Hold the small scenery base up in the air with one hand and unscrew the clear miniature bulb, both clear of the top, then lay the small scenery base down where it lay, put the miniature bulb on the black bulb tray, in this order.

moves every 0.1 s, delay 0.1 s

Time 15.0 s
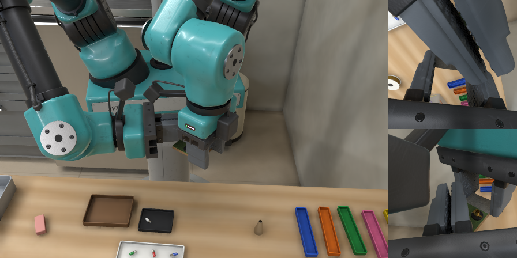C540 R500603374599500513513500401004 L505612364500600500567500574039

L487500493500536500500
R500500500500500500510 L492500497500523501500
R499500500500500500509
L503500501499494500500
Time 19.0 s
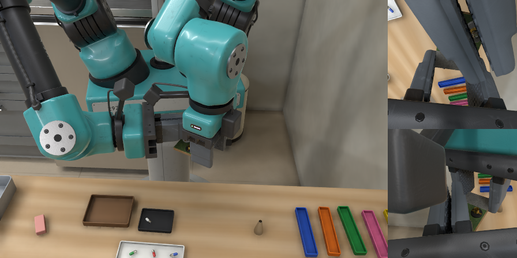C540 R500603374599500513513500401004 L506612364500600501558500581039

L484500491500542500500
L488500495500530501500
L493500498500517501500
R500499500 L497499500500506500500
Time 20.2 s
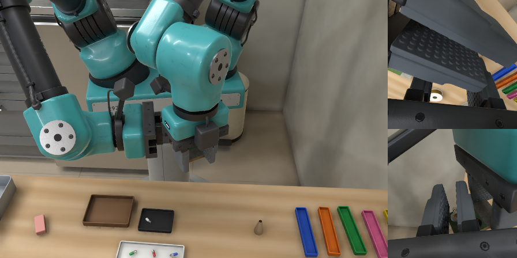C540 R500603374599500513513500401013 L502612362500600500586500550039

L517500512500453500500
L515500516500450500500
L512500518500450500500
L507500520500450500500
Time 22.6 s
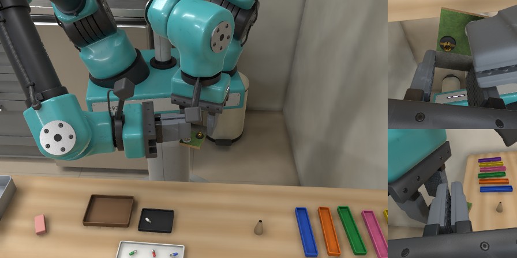C540 R500603374599500513513500401003 L504612384499600500409499541039

L513500484499547499500
L510500482499547500500
R500500500 L507500481500546500500
L502500480500547500500
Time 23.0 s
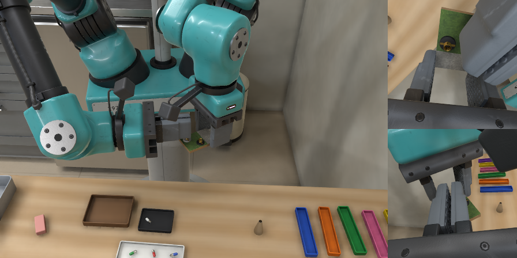C540 R500603374599500513513500401003 L510612377500600500458500591039

L499500479499548500500
L495500479499549500500
L491500480499550500500
L488500482500551500500
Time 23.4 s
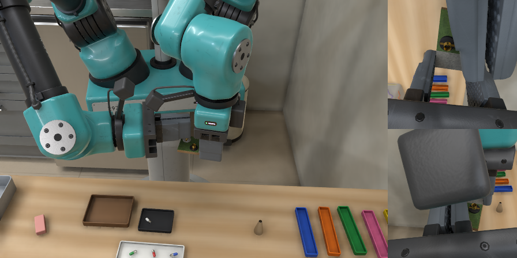C540 R500603374599500513513500401003 L508612368500600500530500595039

L484500485500551500500
L483500488499548500500
L485500493499538500500
R500500500500500500510 L490500496500525500500
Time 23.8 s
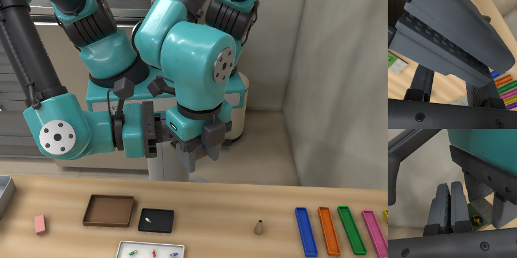C540 R500603374599500513513500401003 L502612362500600500586500551039

R500499500500500500509
L502500500500497501500
L509500503500480501500
L514499506500466500500
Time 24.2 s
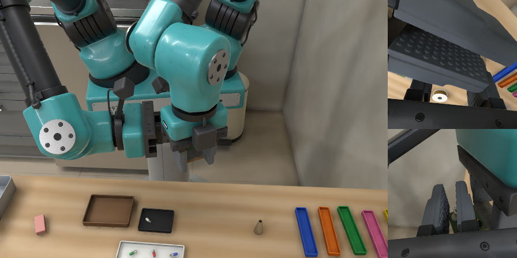C540 R500602374599501513513500401012 L501612361500600500590500544039

L516499511500457500500
L516500514500452500500
L514500517500450500500
L510501519501449500500
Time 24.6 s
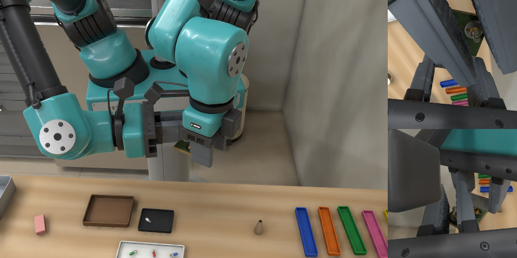C540 R500602374599500513513500401012 L508612366500600500543501590039

L506500521501450500500
L502500521500451500500
L498499521500452500500
L495500520501453500500
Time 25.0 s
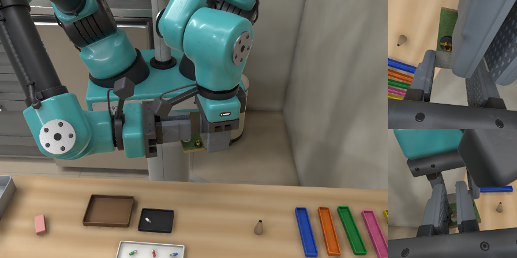C540 R500602374599500513513500401012 L510612375500600499469501595039

L492500518500453500500
L488500516500454500500
L486500514501454500500
L484500511501453500500
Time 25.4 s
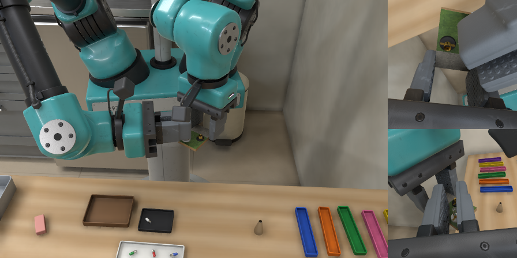C540 R500602374599500513513500401012 L505612383500600500415501552039

L482500508500455500500
L485500505500464500500
R500500500500500500488 L490500503500476501500
L494500501500487501500
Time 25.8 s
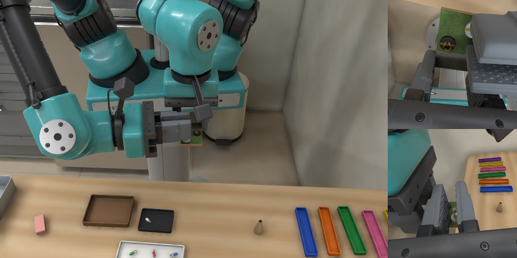C540 R500602374599500513513500401012 L499612386501600500400501495039

hold
hold
L501500500500502500500
L506500499500512500500
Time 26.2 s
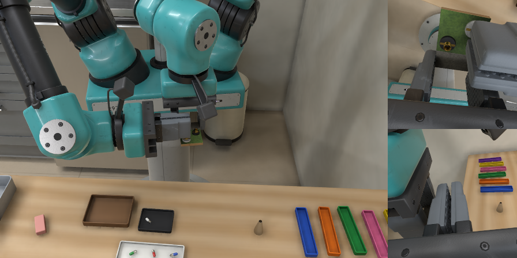C540 R500602374599500513513500401003 L498612386500600500401500488039

L511500498499526500500
L515500495499536500500
L517499492500543499500
L517499488500547499500
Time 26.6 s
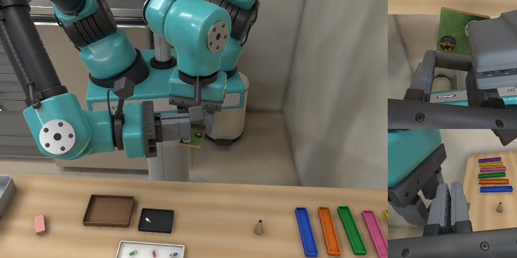C540 R500602374599500513513500401003 L503612385500600500405500530039

L515500485500547500500
L512500484499547500500
L508500481499547500500
L505500480499547500500
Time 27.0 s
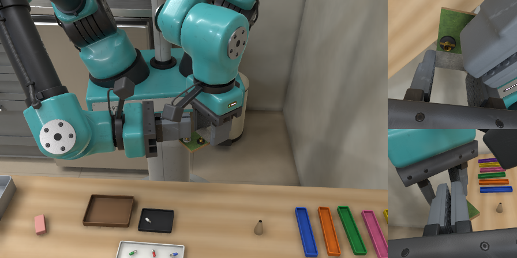C540 R500602374599500513513500401003 L509612378500600500448500586039

L501500479499548500500
L498499479500549500500
L493499480500549500500
L490500481499550500500
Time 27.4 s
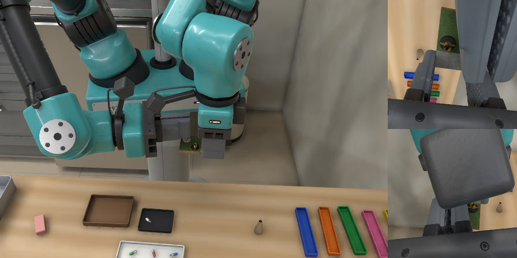C540 R500602374599500512512500401003 L509612369500600501519499598039

L486500483499551500500
L483499486500551500500
L483500490500545501500
L487500494500533501500
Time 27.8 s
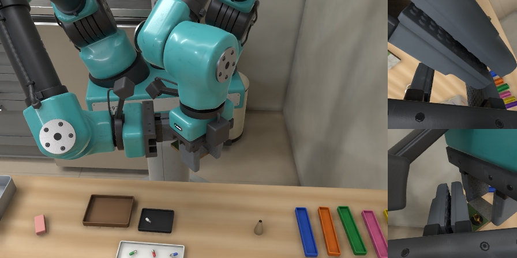C540 R500602374599500513513500401003 L502612362500600500582499557039

L493499497500519500500
L497499499500508500500
hold
hold
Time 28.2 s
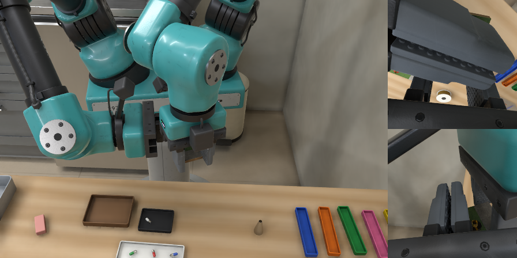C540 R500602374599500513513500401003 L500612361500600500594500535039

R500500500500500500510
R500500500500500500509 L501499500500499500500
L502500501500495500500
L507500503500482500500
